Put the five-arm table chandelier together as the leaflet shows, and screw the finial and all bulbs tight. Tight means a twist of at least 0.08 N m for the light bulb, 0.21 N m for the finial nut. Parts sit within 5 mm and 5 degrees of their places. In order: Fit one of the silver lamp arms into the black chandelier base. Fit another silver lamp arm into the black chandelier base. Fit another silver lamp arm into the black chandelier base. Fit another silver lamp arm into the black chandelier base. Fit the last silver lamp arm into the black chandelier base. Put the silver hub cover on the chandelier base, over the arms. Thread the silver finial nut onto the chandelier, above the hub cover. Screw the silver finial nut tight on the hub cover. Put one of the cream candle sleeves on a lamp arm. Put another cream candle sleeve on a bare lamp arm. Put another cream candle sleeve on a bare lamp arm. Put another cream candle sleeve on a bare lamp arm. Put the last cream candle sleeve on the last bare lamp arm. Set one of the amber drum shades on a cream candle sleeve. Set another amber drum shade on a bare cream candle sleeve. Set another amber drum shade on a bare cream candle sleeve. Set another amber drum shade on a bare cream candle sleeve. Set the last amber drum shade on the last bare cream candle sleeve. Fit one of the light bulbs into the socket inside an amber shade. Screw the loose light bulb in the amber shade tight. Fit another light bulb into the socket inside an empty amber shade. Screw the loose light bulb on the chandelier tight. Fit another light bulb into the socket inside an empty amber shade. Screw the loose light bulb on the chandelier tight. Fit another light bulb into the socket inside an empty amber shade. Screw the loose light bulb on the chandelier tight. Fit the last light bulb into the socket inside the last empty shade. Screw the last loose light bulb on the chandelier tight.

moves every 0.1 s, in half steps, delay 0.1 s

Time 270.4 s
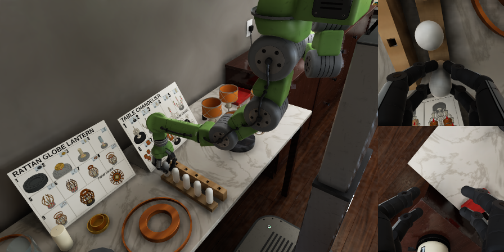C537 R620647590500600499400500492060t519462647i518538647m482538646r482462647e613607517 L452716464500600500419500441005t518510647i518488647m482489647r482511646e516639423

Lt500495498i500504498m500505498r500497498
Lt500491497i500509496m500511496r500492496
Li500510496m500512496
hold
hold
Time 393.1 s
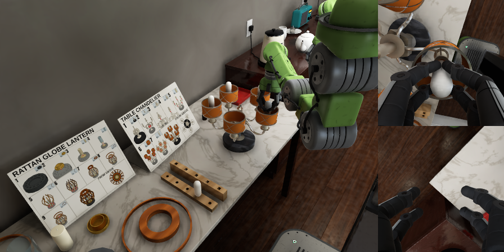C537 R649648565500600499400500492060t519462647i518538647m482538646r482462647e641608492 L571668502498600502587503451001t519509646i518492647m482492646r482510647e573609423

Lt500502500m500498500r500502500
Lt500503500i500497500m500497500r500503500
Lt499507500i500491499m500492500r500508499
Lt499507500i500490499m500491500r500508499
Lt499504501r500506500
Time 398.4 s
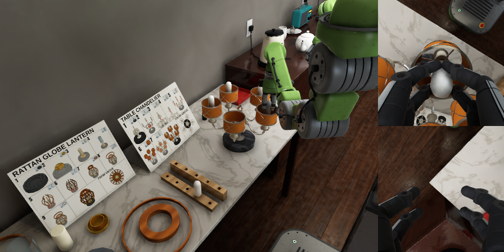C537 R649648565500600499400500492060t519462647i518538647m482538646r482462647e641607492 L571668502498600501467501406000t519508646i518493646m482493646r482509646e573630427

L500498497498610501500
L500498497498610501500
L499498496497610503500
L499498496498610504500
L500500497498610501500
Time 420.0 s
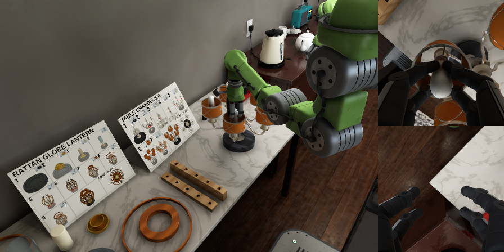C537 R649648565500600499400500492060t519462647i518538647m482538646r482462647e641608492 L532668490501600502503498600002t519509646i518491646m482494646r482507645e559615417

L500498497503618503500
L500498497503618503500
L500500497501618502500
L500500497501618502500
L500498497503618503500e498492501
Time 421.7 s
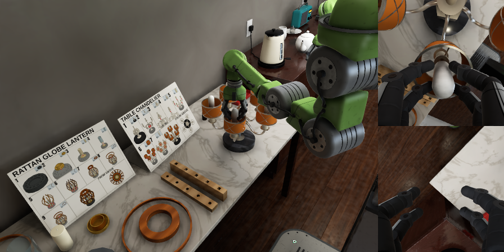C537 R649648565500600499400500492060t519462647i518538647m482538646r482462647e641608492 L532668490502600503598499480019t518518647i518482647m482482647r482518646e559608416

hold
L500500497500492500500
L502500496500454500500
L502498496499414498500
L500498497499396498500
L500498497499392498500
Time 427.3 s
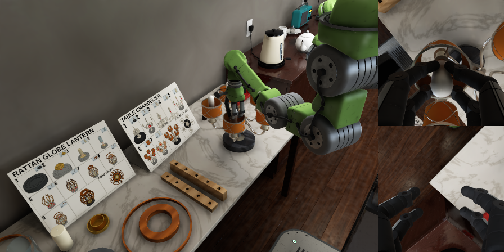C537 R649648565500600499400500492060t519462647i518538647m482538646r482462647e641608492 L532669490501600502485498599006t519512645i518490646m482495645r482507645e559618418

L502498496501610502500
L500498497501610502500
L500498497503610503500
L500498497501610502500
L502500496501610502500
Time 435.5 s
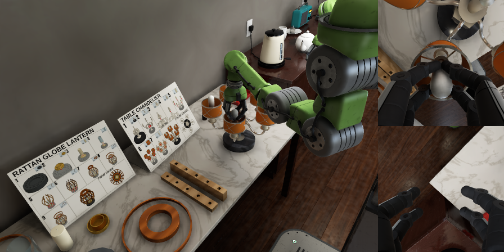C537 R649648565500600499400500492060t519462647i518538647m482538646r482462647e641608492 L532669490501600502600499509000t519507646i518493646m482492646r482508646e559613417

L502498496501524502500t499505500i500498499m500498499r500502499
Lt499509500i500491500m500491500r500508500
Lt499510501i500490501m500490501r500509501
Lt500508501i500490501m500491501r500508501
Lt500503501i500495501m500496501r500504501
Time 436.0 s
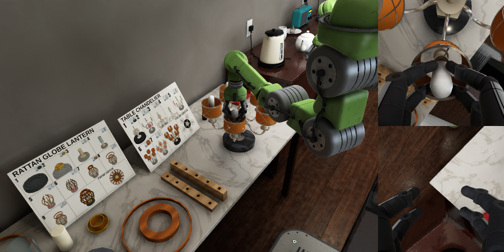C537 R649648565500600499400500492060t519462647i518538647m482538646r482462647e641608492 L532669490500600502598500480014t518516646i518486646m482485646r482515646e559612416

Lt500499500i500499500m500499500r500501500
Lt500499500i500501500m500501500
Lr500499500e498478504
Le498478504
Le498486504
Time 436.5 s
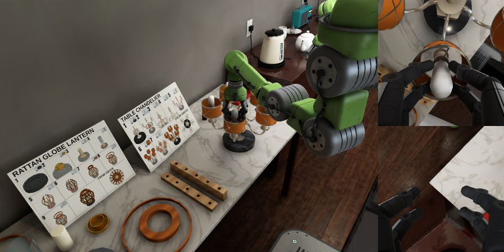C537 R649648565500600499400500492060t519462647i518538647m482538646r482462647e641608492 L532669490500600502598500480020t518518647i518482647m482482647r482518647e559611416

Le498490504
Le498490504
Le498490504
L500498497500492500500
L500498497499452498500
L500498497500410497500
L499500496500388497500
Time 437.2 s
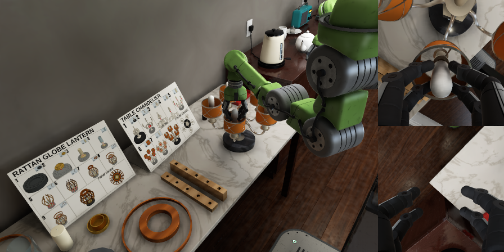C537 R649648565500600499400500492060t519462647i518538647m482538646r482462647e641608492 L532669490501600502600499504020t518518647i518482647m482482647r482517647e559611417

L499500496500384497500
L500498497499384498500
L500498497499384498500
L500500497500384497500
L500500497500386497500
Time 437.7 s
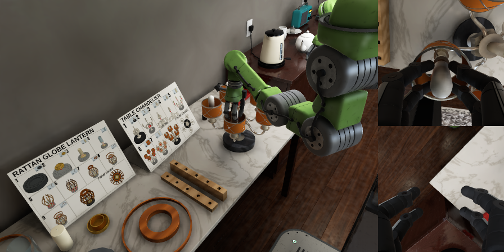C537 R649648565500600499400500492060t519462647i518538647m482538646r482462647e641608492 L532669490501600502544498590019t518518647i518482647m482482647r482517647e559616417

L500498497499386498500
L500498497499384498500t500497500i500503500m500503500r500497500
L500498497500384497500t500495500i500505500m500505500r500495500
L500498497500392497500t500495500i500505500m500505500r500495500
L500500497499432498500t500495500i500506500m500505500r500495500
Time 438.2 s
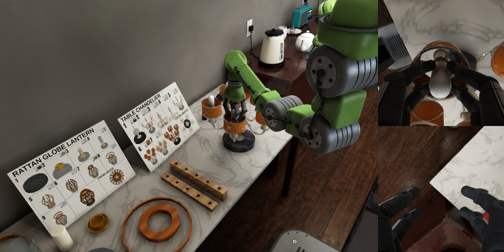C537 R649648565500600499400500492060t519462647i518538647m482538646r482462647e641608492 L532669490501600502443498582013t518514647i518485647m482485647r482514647e559621418

L500500497500476500500t500495500i500506500m500500499r500495500
Lt500495500i500506500m500499500r500495500
Lt500499500i500506500r500494500
L500498497500508500500i500507499r500494499
L500498497500546500500t500496498i500507497m500505498r500494497
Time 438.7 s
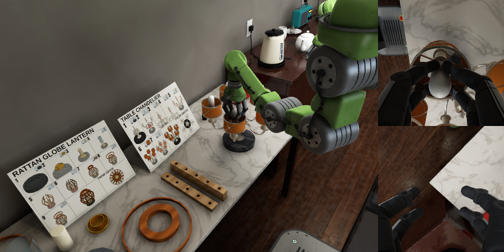C537 R649648565500600499400500492060t519462647i518538647m482538646r482462647e641608492 L532669490500600502428499569003t518510647i518490648m482486647r482510648e558623418

L500500497501586502500t500492497i500511494m500510496r500490495
L500500497500606503500t500490496i500514493m500513495r500487493
L502498496500608503500t500491496i500515492r500486493
L500498497501608502500i500514493r500486493
L499498496503610503500m500511495
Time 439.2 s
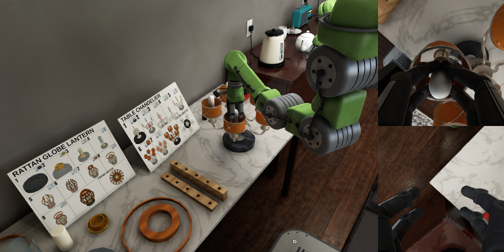C537 R649648565500600499400500492060t519462647i518538647m482538646r482462647e641608492 L532669491501600501502499600000t519506646i518493647m482490646r482508646e559619418

L499498496503610503500
L499498496501610502500
L500498497501610502500
L500498497501608502500
L502498496500610503500i500512495m500508497r500488495
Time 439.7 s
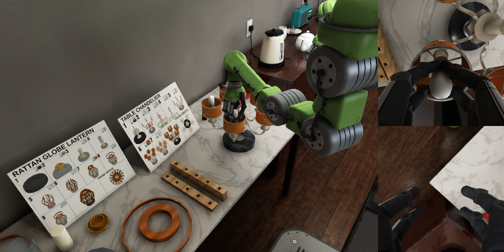C537 R649648565500600499400500492060t519462647i518538647m482538646r482462647e641608492 L532669491501600502586498550000t519505646i518492647m482491645r482508646e559615417

L500498494500604503500t499496498i500510496m500505498r500490496
L502498496501580502500t499496498i500512495m500505498r500489495
L502498496501552502500t498496498i500514494m500504498r500487495
Re500502503 L502498496500526500500t498496498i500516493m500504498r500486494e498484501
hold
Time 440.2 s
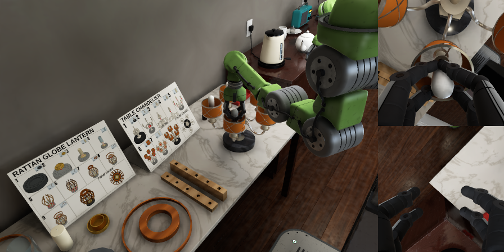C537 R649648565500600499400500492060t519462647i518538647m482538646r482462647e641608492 L532670490500600502598500482000t521501644i518490647m482498643r482509647e559612417

Li500517493r500484493
hold
Lr500485494
Lt498501500i500511495m500499500r500490495
Lt498510502i500500498m500491503r500501498
Lt498516503i500493500m500485504r500508500
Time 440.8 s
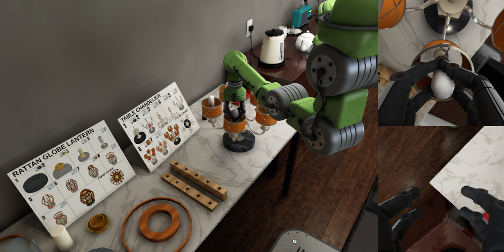C537 R649648565500600499400500492060t519462647i518538647m482538646r482462647e641608492 L532670490501600501598500481000t521502644i518491647m482497643r482510647e559610417

Lt498516502i500492500m500486503r500507499
Lt498515502r500504499
Lt498508501m500497500
Lt499501500r500501500
Lt500497500
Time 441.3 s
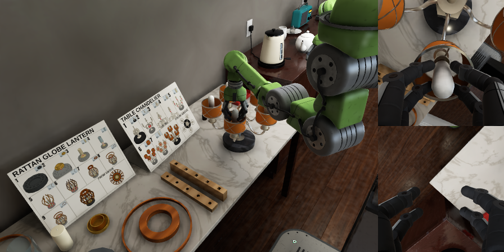C537 R649648565500600499400500492060t519462647i518538647m482538646r482462647e641608492 L532669490501600502598500480021t518521647i518483647m482482646r482518646e559610417

Lr500499500
hold
L500498497
hold
Lt500498500i500503500m500502500r500498500
Lt500495500i500505500m500504500r500496500
Li500505500
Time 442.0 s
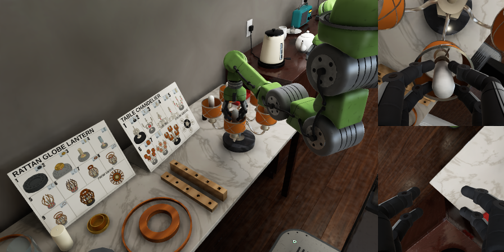C537 R649648565500600499400500492060t519462647i518538647m482538646r482462647e641608492 L532669490501600502598500480017t518517646i518483647m482483646r482517646e559610417

Lt500495500i500505500m500504500r500496500
Lt500495500i500505500m500504500r500496500
Lt500495500i500505500m500504500r500496500
Lt500495500i500505500m500504500r500501500
Lt500494500i500500499m500505500
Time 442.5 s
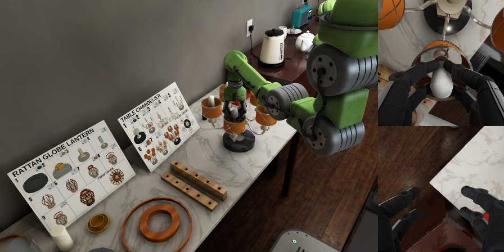C537 R649648565500600499400500492060t519462647i518538647m482538646r482462647e641608492 L532669490501600502598500480004t518510647i518490647m482488647r482513647e559610417

Li500500499m500506500
Lm500506499
Lt500495498i500504499m500505498r500497499
Lt500492496i500509497m500509495r500491497
Lt499489494i500514494m500514493r500487495
Lt499489494i500514494m500514493r500487495
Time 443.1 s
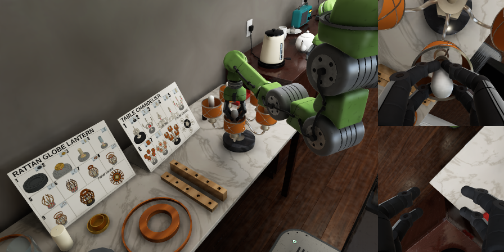C537 R649648565500600499400500492060t519462647i518538647m482538646r482462647e641608492 L532669490501600502598500480000t519507648i518492646m482491647r482513646e559610417

Li500513494
L497498497
L493498498
Lt499495497i500507496m500507496r500494497
Lt499505499i500496499m500497499r500502500
Lt499512500i500489501m500490501r500508501
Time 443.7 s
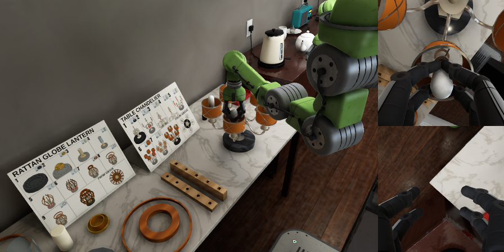C537 R649648565500600499400500492060t519462647i518538647m482538646r482462647e641608492 L531669491501600502598500480000t519506647i518493646m482492646r482511646e559610417

Lt499512500i500488501m500489501r500508501
Lt499510500i500490501m500490501r500508501
Lt500504500i500496500m500496500r500503500
Lt500500501
Lt500499500r500499500
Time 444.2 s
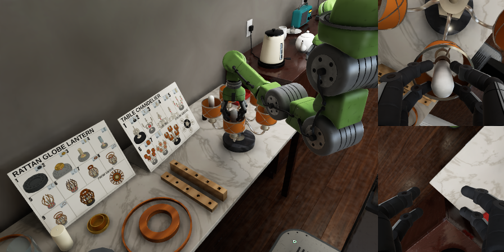C537 R649648565500600499400500492060t519462647i518538647m482538646r482462647e641608492 L531669491501600502598500480023t518520647i518480646m482481646r482520646e559610417

Lt500499500
L500498497
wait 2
L500484497500488500500t500503500i500497500m500497500r500503500
L500466497500474500500t500509500i500492500m500491500r500509500
L500450497502464499500t500514500i500486500m500486500r500514500
L500444497502458499500t500516500i500483500m500483500r500517500
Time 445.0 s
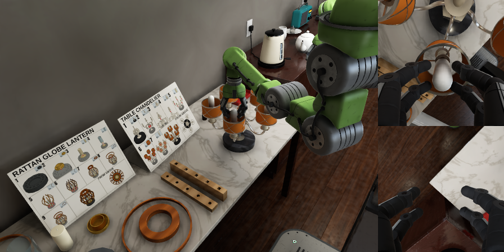C537 R649648565500600499400500492060t519462647i518538647m482538646r482462647e641608492 L531665491500600502600500493034t518526647i518476646m482475647r482524647e558609417

L496446493500464500500t500515500i500484500m500484500r500516500
L490454485500472500500e494492502
L470466468499474498500e489500491
L448478450499470498500e484504482
L430486431497464500500e481506472
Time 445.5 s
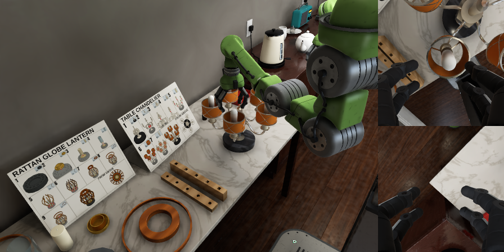C537 R649648565500600499400500492060t519462647i518538647m482538646r482462647e641609492 L527653487501600503597499523069t518543647i518458647m482458647r482542647e557607416

L416490419497458500500
L410490411497454500500
L409490410497452500500
L409492410497450500500
L410492414497452500500
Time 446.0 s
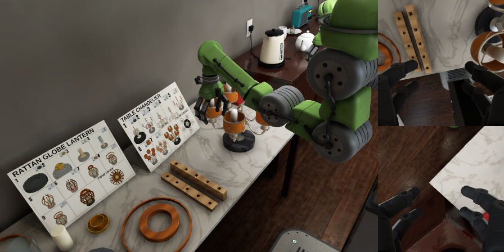C537 R649648565500600499400500492060t519462647i518538647m482538646r482462647e641609492 L504650465501600502580499560069t518543647i518458646m482457647r482542647e552607407

L418494420498456501500
L428494430498462501500
L444494445498472501500
L460494460498480501500
L480498477498490501500
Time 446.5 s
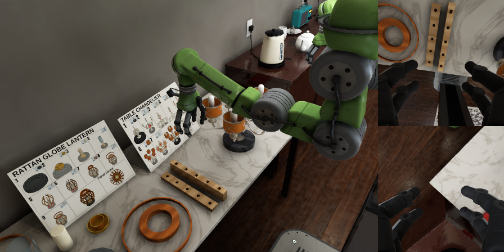C537 R649648565500600499400500492060t519462647i518538647m482538646r482462647e641609493 L485649447500600501554499584069t518543647i518458646m482457647r482542647e545606402

hold
hold
hold
hold
hold
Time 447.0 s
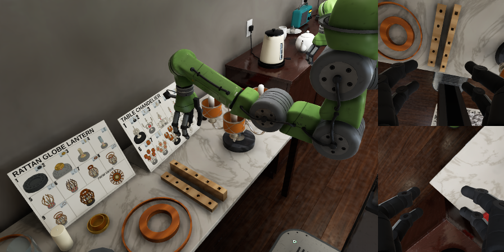C537 R649648565500600499400500492060t519462647i518538647m482538646r482462647e641609492 L483649446500600500552500585069t518543647i518458646m482457647r482542647e544606401

hold
hold
hold
hold
hold
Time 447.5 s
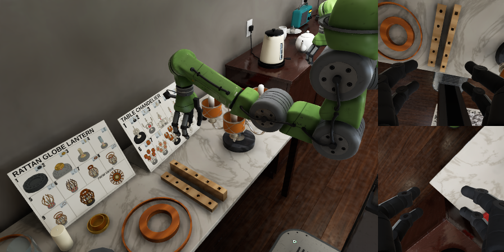C537 R649648565500600499400500492060t519462647i518538647m482538646r482462647e641609492 L483649446500600500552500585069t518543647i518458646m482457647r482542647e544606402

hold
hold
hold
hold
hold
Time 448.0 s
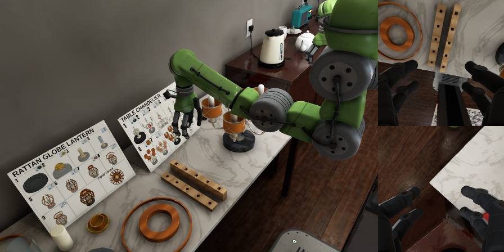C537 R649648565500600499400500492060t519462647i518538647m482538646r482462647e641609492 L483649446500600500552500585069t518543647i518458646m482457647r482542647e544606402

done
